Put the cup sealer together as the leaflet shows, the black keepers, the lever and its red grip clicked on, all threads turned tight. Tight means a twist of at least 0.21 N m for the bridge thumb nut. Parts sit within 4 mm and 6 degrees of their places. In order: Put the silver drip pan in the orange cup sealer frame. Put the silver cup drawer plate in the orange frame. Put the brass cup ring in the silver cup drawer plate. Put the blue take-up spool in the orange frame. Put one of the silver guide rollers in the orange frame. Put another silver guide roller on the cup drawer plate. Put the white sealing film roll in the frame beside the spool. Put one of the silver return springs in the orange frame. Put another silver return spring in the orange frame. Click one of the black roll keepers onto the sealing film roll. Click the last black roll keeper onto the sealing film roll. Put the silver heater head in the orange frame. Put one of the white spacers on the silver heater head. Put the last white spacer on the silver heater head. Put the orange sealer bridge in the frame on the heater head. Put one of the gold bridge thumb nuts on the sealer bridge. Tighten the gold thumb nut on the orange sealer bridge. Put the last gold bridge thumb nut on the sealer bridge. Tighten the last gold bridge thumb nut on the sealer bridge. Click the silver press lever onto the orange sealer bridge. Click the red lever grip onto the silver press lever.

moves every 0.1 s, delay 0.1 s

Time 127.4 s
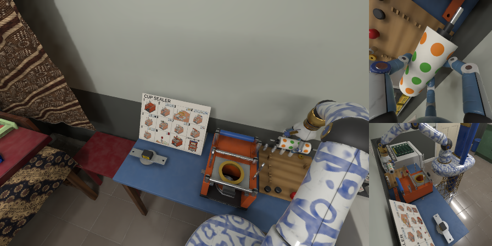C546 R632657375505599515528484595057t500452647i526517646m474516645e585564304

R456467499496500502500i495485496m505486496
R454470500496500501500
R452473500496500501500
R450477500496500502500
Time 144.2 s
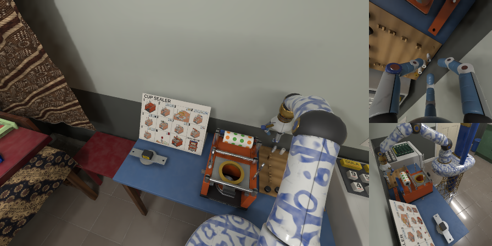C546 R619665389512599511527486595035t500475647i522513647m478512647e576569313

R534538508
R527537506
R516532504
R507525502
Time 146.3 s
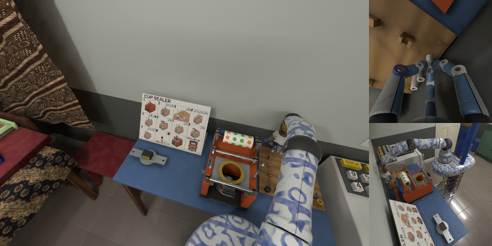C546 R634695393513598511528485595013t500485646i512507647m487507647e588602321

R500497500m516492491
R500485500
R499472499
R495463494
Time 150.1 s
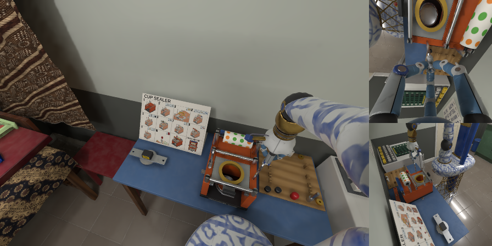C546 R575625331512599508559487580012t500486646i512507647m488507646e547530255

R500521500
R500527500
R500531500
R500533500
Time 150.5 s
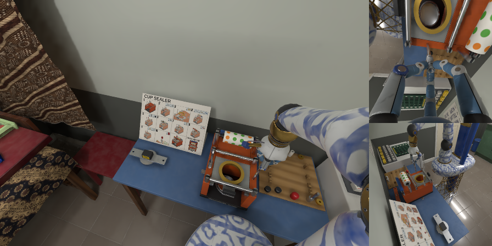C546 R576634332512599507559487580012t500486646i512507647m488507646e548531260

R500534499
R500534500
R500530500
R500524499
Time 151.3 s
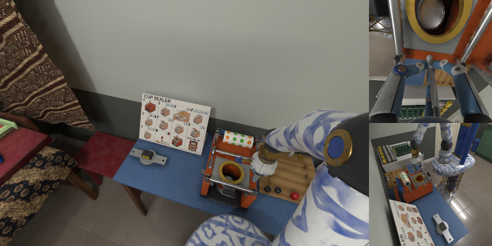C546 R575657331512599507559487580012t500486646i513507647m488507646e552534274

hold
R500500500t500506497i491495495m508496496
R501501500t500501500i499500500m501500500
R501500500t500499500i501500500m499500500
R500496500t500499500i501501500m499501500
R500486500t500498499i501501499m498501499
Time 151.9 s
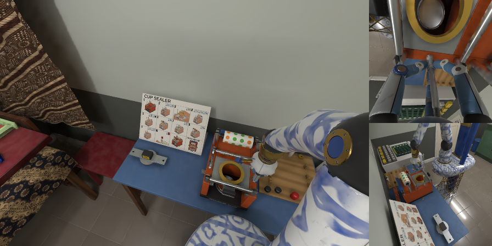C546 R576657331512599507559487580015t500485647i514508647m487508647e552534275

R501477500t500498499i502501499m498501499
R508480499500501500500t500492500i507504499m493504500
R517490497500502501500t500487501i511507500m488507501
R531499497499504502500t500489500
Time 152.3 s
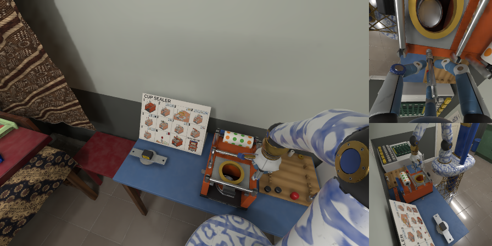C546 R576650332512599508559486580020t500482646i516509647m485509646e551533269

R543505497499507503500
R548510499499508503500
R549514501499509503500t500499500
R547519503499509503500
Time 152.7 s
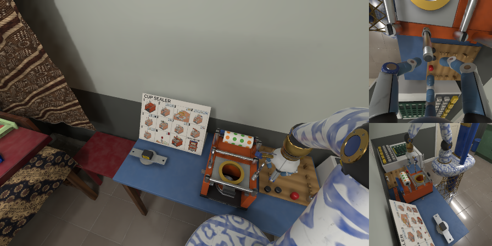C546 R591650330509599506565490575044t500470646i526515647m474515647e557535274

R544524505499509503500
R537532506499509502500
R530539506499509502500
R521545505499509502500
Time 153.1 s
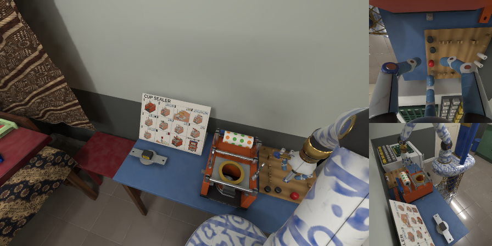C546 R610660332504600503575495566045t500470646i526515647m474515647e570543287

R513548503499507502500
R506548502500505501500
R502546502500503500500
R500537501
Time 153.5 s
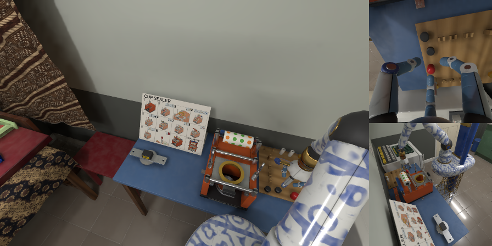C546 R619680334500600500582500557045t500470646i526515647m474515647e582557299

R499526500
R499513499
R499504500
hold
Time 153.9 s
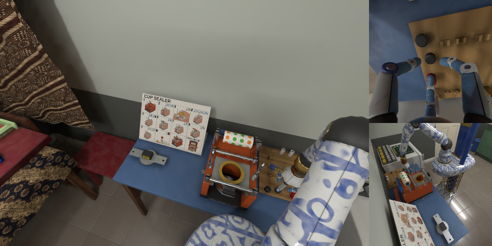C546 R619694334500600499583501555045t500470646i526515647m474515647e586564303

hold
hold
R499509500501500500500t500504500i496497500m505497500
R498519500
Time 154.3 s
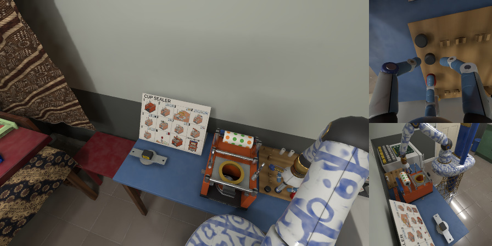C546 R619695334500600500583500555045t500470646i526515647m474515647e586564303

R498522500t500504500i495497500m505497500
R499518500t500504501i495497500m505497500
R500509499t500504501i495497500m505497500
Rt500505500i495497500m505497500
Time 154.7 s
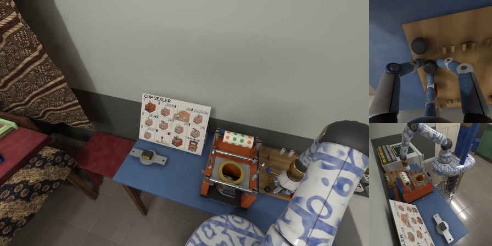C546 R618703334500600501583500555031t500475647i520512647m480511647e589570306

Rt500506500i495497500m505497500
Rt500502499i499500499m502499499
Rt500510495i487493493m513492492
Rt500519490i476486485m524486484
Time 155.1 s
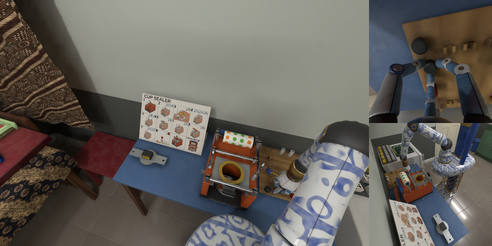C546 R618703334500600501583500555026t500478647i518510647m483510647e589570306

Rt500526486i469482478m531482477
Rt500525486
R500497500m529483479
R500485501i469484478
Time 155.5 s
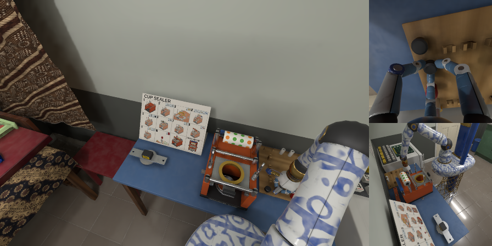C546 R618703334500600501583500555022t500480646i517509646m485510646e589570306

R498471502t500524487m528482479
R493460506
R488453510
R484452514
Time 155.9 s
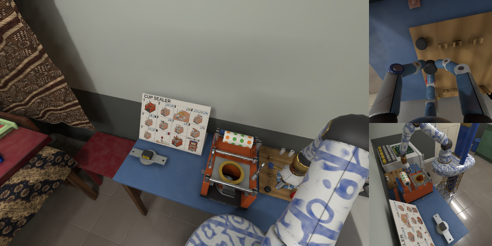C546 R616689336500600501583499555022t500481646i517509646m485510646e584562303

R481452516
R479452518
R479453519
R478454520
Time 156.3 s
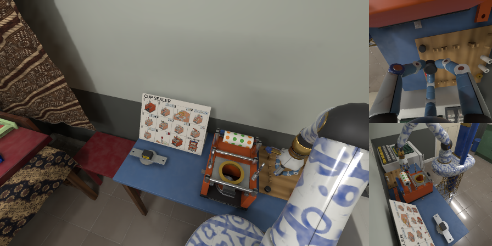C546 R609671342501600501583499555022t500481646i517509646m485510646e572550297

R477455522
R476456524499500500500
R475458525
R474462526
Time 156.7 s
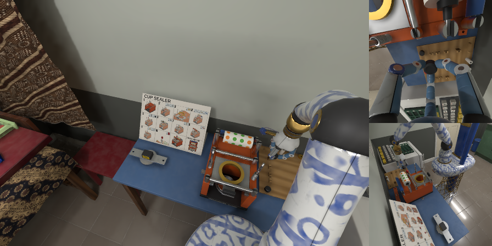C546 R598649352501600500583499555022t500481646i517509646m485510646e562544292

R474466527
R477478524
R482490519
R490504511
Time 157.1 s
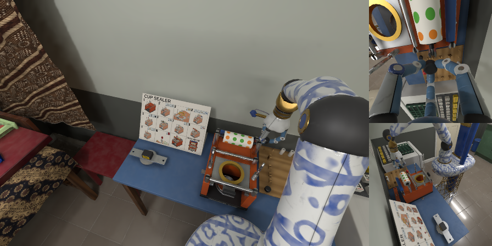C546 R587636363501600500583499555022t500481646i517509646m485510646e557543293

R496513504
R500511501
R500504500
hold
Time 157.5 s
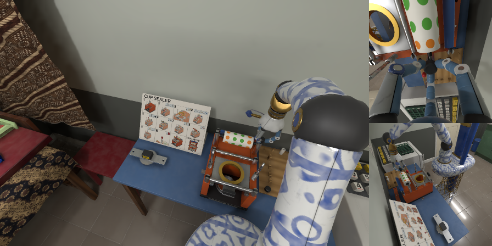C546 R585640364501600500583499555022t500481646i517509646m485510646e557545295

hold
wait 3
R501501500501500501500i468485477m528481479
R501503500502500501500
R501505500
